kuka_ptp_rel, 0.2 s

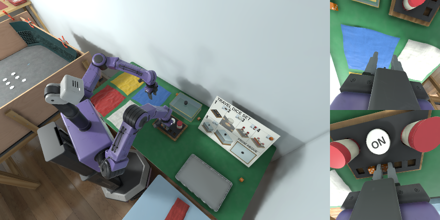R joints 138 -11 15 102 8 -41 16, 480 -107 41, 0 0 -100, 27 -96 0, 18. L joints 116 33 61 94 -41 -91 8, 525 136 135, -1 0 -100, -95 -32 1, 40. Torso joints 679. Base. Camera 198 -580 1146, 28 46 -84, 82 -57 -4

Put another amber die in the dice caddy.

R: GRIP(32.9)
